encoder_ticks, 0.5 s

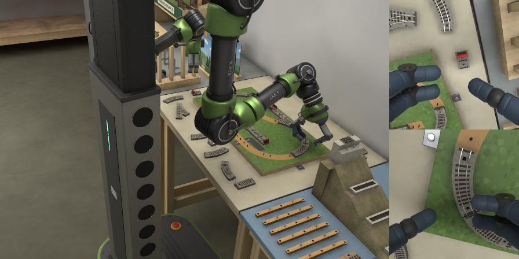R joints -4 -8 115 -41 -95 -109, 423 -276 907, 1 -3 -100, -25 97 -4, 35, tips 0 -27 129, 12 25 131, -12 26 131. L joints -4 -28 142 -35 -93 -125, 299 270 975, 0 0 -100, 50 87 0, 28, tips 0 23 130, 12 -22 131, -12 -22 131. Torso joints 699. Base. Camera -514 -960 1663, 47 69 -55, 84 -54 4
2006,1957,3354,1578,964,805,35,0,-27,129,12,25,131,-12,26,131,2006,1726,3667,1647,992,627,28,0,23,130,12,-22,131,-12,-22,131,699,0,0,2048

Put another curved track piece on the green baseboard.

2110,2169,3111,1593,1004,800,35,0,-27,129,12,26,131,-12,26,131,2006,1726,3667,1647,992,627,28,0,23,130,12,-22,131,-12,-22,131,699,0,0,2048
